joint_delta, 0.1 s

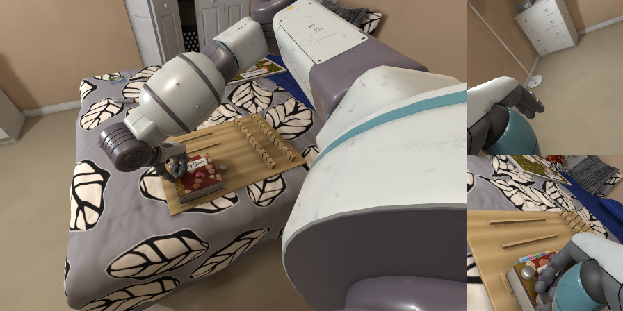R joints -45 124 54 123 67 -99 159, 590 -357 771, 1 0 -100, 0 -100 0, 12, tips 20 40 153, 34 73 154, 9 72 155. L joints 91 44 -23 104 49 -104 27, 789 339 1073, 0 0 -100, -100 0 0, 119, tips 22 14 152, 30 -130 154, 6 -130 154. Torso joints 345. Base. Head -60 45. Camera 203 -70 1297, 35 -61 -71, -87 -50 0

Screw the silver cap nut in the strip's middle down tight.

R497509505486526491517501t501499500i500501500m500500499 L500500500500501500500500 B500500500 E501500
